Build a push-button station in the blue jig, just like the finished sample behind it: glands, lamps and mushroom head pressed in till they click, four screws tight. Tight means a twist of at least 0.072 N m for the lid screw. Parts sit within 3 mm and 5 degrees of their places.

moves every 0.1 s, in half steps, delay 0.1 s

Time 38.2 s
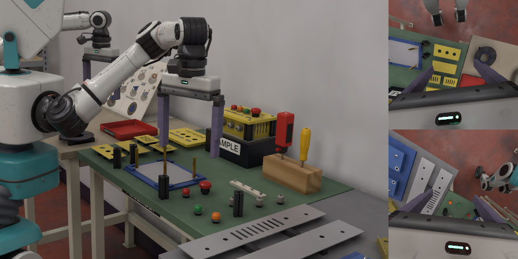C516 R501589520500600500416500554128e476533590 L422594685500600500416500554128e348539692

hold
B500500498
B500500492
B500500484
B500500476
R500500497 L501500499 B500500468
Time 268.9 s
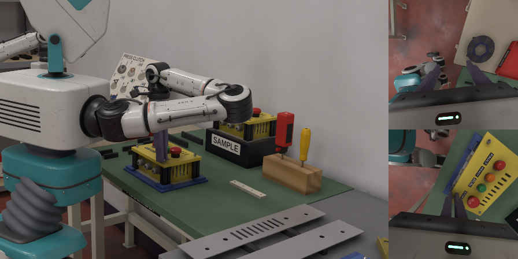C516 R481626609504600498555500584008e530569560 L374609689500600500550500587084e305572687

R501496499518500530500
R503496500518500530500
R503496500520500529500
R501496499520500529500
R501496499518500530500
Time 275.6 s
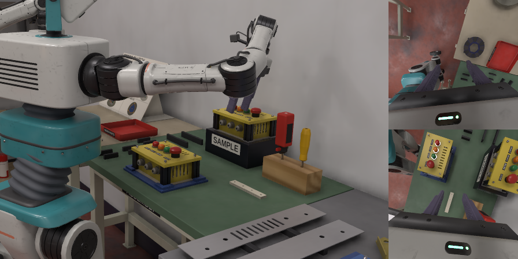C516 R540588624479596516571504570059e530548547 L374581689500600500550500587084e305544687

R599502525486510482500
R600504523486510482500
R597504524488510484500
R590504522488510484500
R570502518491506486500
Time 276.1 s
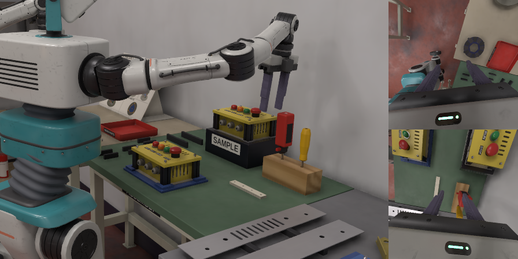C516 R567589630493600505578502562059e530542568 L374581689500600500550500587084e305544687

R549500512492504490500
R526500504
R509500502
hold
hold
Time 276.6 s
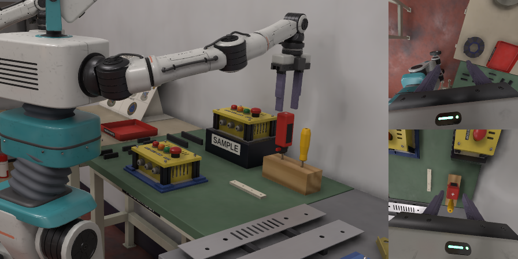C516 R578589633499600500580501559059e527540582 L374581690500600500550500587084e305544687

hold
R501524499503500497500
R500550497
R500564497501502499500
R501568501
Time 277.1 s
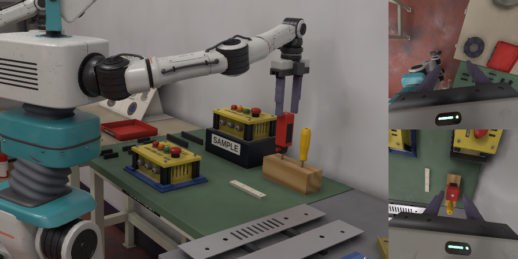C516 R578594633501600501580499559059e529543578 L374581689500600500550500587084e305544687

R501570501
R499568501
R500556500
R500540500
R499520501
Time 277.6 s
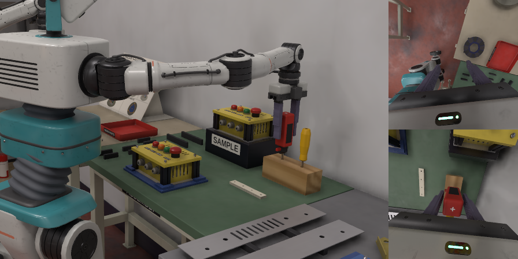C516 R578613633501600501581499559059e530551575 L374581689500600500550500587084e305544687

hold
hold
R500500500500500500460
R500500500500500500460
R500500500500500500460
R500500500500500500460
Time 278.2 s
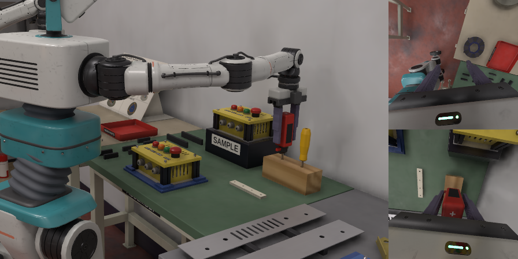C516 R578615633501600501581498559056e530552574 L374581689500600500550500587084e305544687

R503500500501500499490
R503500500501500499490
R501500501501500499490
hold
hold
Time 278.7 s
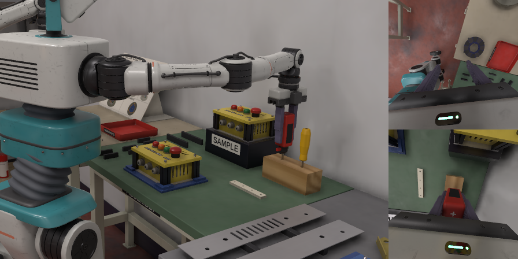C516 R578615633501600501581499559042e530552574 L374581689500600500550500587084e305544687

hold
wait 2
R501474501
R501450501
R503430500
R500422500
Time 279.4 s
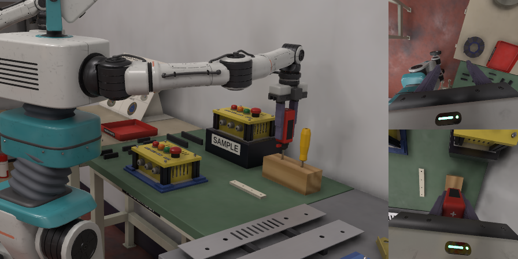C516 R578610633500600501581499559042e530550575 L374581689500600500550500587084e305544687

R493420499
R481426497
R449456494
R416484489e508498437
R402496486e505502435
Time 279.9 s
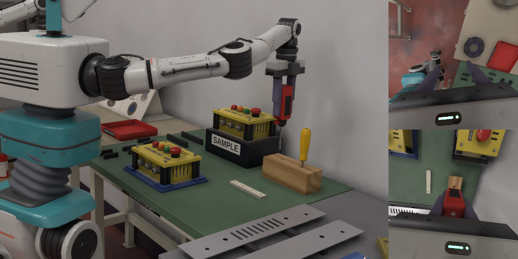C516 R572592632502600501581498559042e530543571 L374581690500600500550500587084e305544687

R399500487
R397500488
R397498488 L500500500
R397498488
R399498487497500503500
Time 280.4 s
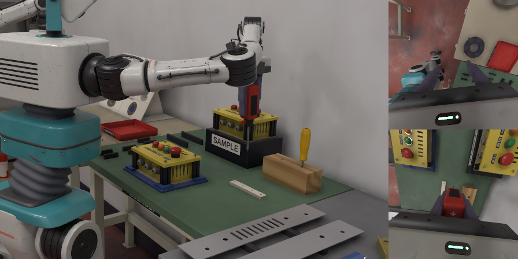C516 R545592629503600502581497559042e531545557 L374581689500600500550500587084e305544687

R399500487
R399500489
R402498489e499492501
R409498490e499488504
R430500491
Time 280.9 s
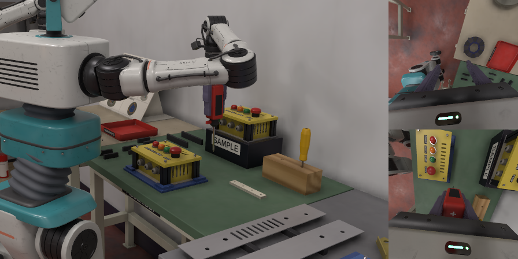C516 R518592625502600501581498559042e530545554 L374581689500600500550500587084e305544687

R453500495
R476498500
R493498499
hold
R500498500499498501500
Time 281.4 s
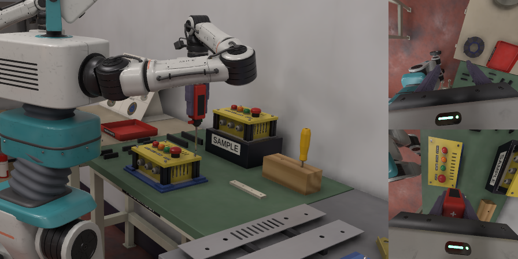C516 R506592624501600501581499559042e530543555 L374581689500600500550500587084e305544687

hold
R499498501500500500500
hold
R500498500
R500500500
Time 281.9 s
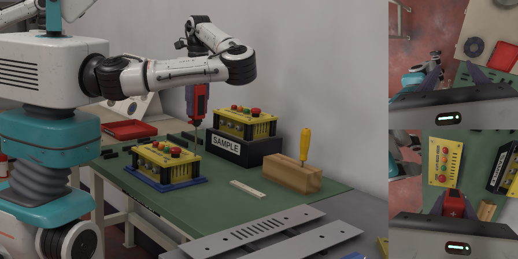C516 R506592624501600500580499559042e530543556 L374581689500600500550500587084e305544687

R499504499
R499508499
R499512499
R499512499
R500512500
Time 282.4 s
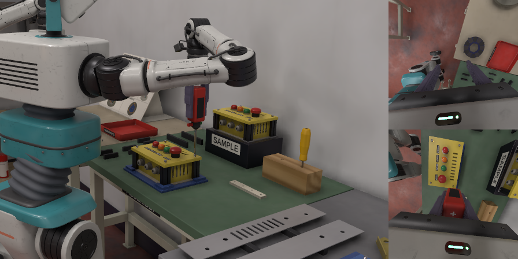C516 R506595624501600500580499559042e530544555 L374581689500600500550500587084e305544687

R500514500
R501516501
hold
hold
R501518499
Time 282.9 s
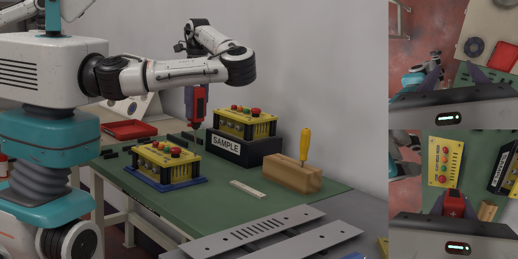C516 R506595624501600500581499559042e530544556 L374581689500600500550500587084e305544687

hold
hold
hold
hold
hold
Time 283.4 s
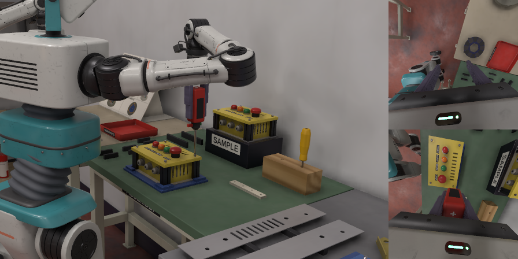C516 R506595624501600500580499559042e530544555 L374581689500600500550500587084e305544687

hold
hold
R503518500
hold
hold
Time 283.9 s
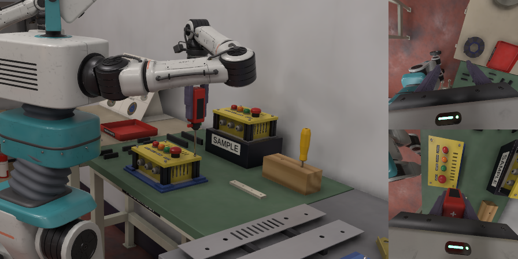C516 R506595624501600500580499559042e530545555 L374581689500600500550500587084e305544687

hold
hold
hold
R500516500
hold
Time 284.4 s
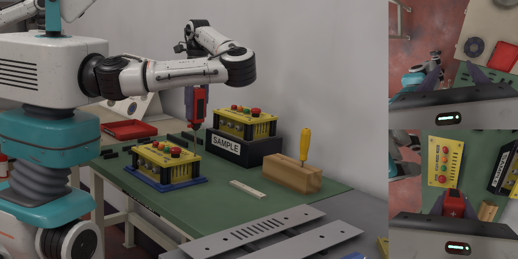C516 R506596624501600500580499559042e530545555 L374581689500600500550500587084e305544687

hold
R503516500
hold
R501516499
hold
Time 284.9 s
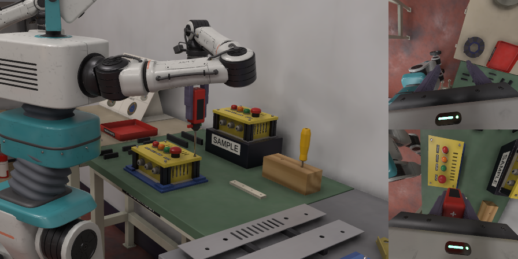C516 R506596624501600500580499559042e530545555 L374581689500600500550500587084e305544687

hold
R501516501
hold
R501518499
hold
